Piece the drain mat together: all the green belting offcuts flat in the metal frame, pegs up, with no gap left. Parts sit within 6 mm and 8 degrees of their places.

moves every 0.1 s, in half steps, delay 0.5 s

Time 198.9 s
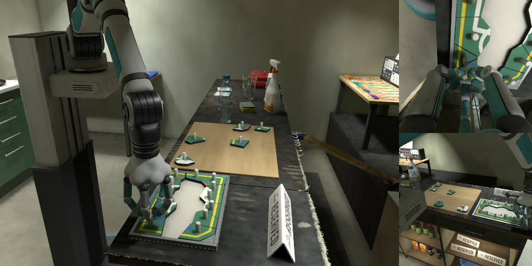C522 R471607402500600500555500417024t500480646i519494647m512516646r488517647l481494647e431481472

R552500596
R552500596
R552498596
R552498596500498500500
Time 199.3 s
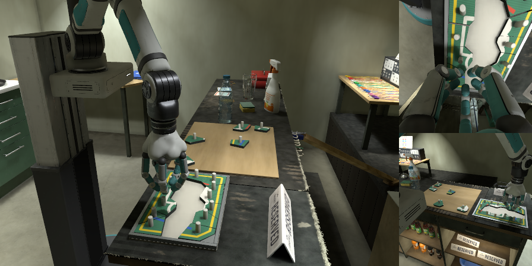C522 R481603420500600500555500417024t500480646i519494647m512516646r488517647l481494647e436473482

R552500596
R552500596
R553498594
R552500596
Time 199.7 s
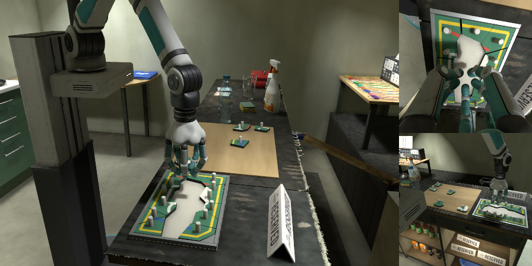C522 R493603441500600500555500417024t500480646i519494647m512516646r488516647l481494647e441468492

R550500594
R552500593501498498500
R553500594
R553500594
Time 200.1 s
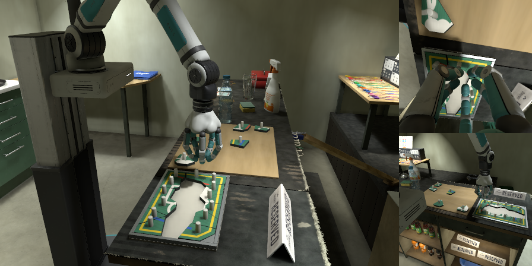C522 R505603461500600499556500417024t500480646i519494647m512516646r488516647l481494647e447466502

R550498594
R550498594
R552500593
R553500591
